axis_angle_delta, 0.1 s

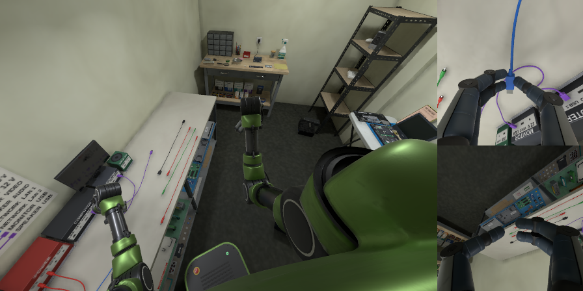R 584 -383 1200, 27 12 -96, -39 92 1, 16, tips 0 -17 130, 12 16 131, -12 16 131. L 524 349 949, 9 -3 -100, 3 100 -3, 10, tips 0 14 144, 12 -13 146, -12 -13 146. Base. Head -24 50. Camera 105 -32 1756, 58 -26 -77, -41 -91 0

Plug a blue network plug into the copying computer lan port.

right position: 0.0 0.0 0.0; rotation: -0.45 0.89 -0.06 0.1; gripper: 1.6; thumb: 0.0 0.0 0.0; index: 0.0 0.1 0.0; middle: 0.0 0.1 0.0
left position: -1.8 6.0 1.0; rotation: -0.02 0.00 1.00 20.5; gripper: 0.0; thumb: 0.0 -1.0 -0.4; index: 0.0 0.8 -0.3; middle: 0.0 0.8 -0.3
base: 0.0 0.0 0.0
